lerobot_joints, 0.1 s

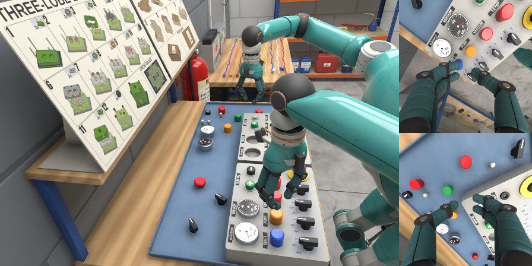R joints 115 76 -72 107 -77 93 82, 498 -221 940, 1 0 -100, -91 41 -1, 26, tips 0 -22 146, 12 21 147, -12 21 147. L joints 128 103 -82 119 -68 96 -97, 410 339 988, 0 0 -100, -79 -62 0, 21, tips 0 20 145, 12 -18 147, -12 -19 147. Torso joints 380. Base. Camera 460 786 1435, 20 -82 -54, -98 -19 -8
{"right_j1.pos": 114.7, "right_j2.pos": 75.8, "right_j3.pos": -71.8, "right_j4.pos": 106.5, "right_j5.pos": -77.2, "right_j6.pos": 93.3, "right_j7.pos": 81.8, "right_grip.pos": 21, "right_thumb_x.pos": 0.0, "right_thumb_y.pos": -22.0, "right_thumb_z.pos": 145.7, "right_index_x.pos": 11.5, "right_index_y.pos": 21.1, "right_index_z.pos": 146.7, "right_middle_x.pos": -11.5, "right_middle_y.pos": 21.1, "right_middle_z.pos": 146.8, "left_j1.pos": 127.6, "left_j2.pos": 102.9, "left_j3.pos": -82.5, "left_j4.pos": 119.4, "left_j5.pos": -68.4, "left_j6.pos": 95.5, "left_j7.pos": -96.9, "left_grip.pos": 17, "left_thumb_x.pos": 0.0, "left_thumb_y.pos": 19.7, "left_thumb_z.pos": 145.4, "left_index_x.pos": 11.5, "left_index_y.pos": -18.3, "left_index_z.pos": 146.5, "left_middle_x.pos": -11.5, "left_middle_y.pos": -18.6, "left_middle_z.pos": 146.6, "t1.pos": 379.5, "forward.pos": 0.0, "left.pos": 0.0, "turn_left.pos": 0.0}

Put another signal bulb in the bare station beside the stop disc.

{"right_j1.pos": 114.2, "right_j2.pos": 72.2, "right_j3.pos": -72.0, "right_j4.pos": 94.7, "right_j5.pos": -79.3, "right_j6.pos": 94.7, "right_j7.pos": 71.5, "right_grip.pos": 15, "right_thumb_x.pos": 0.0, "right_thumb_y.pos": -17.0, "right_thumb_z.pos": 145.7, "right_index_x.pos": 11.5, "right_index_y.pos": 16.1, "right_index_z.pos": 146.7, "right_middle_x.pos": -11.5, "right_middle_y.pos": 16.1, "right_middle_z.pos": 146.8, "left_j1.pos": 127.6, "left_j2.pos": 102.9, "left_j3.pos": -82.5, "left_j4.pos": 119.4, "left_j5.pos": -68.4, "left_j6.pos": 95.5, "left_j7.pos": -96.9, "left_grip.pos": 17, "left_thumb_x.pos": 0.0, "left_thumb_y.pos": 19.3, "left_thumb_z.pos": 145.7, "left_index_x.pos": 11.5, "left_index_y.pos": -18.6, "left_index_z.pos": 146.9, "left_middle_x.pos": -11.5, "left_middle_y.pos": -18.4, "left_middle_z.pos": 147.0, "t1.pos": 379.5, "forward.pos": 0.0, "left.pos": 0.0, "turn_left.pos": 0.0}
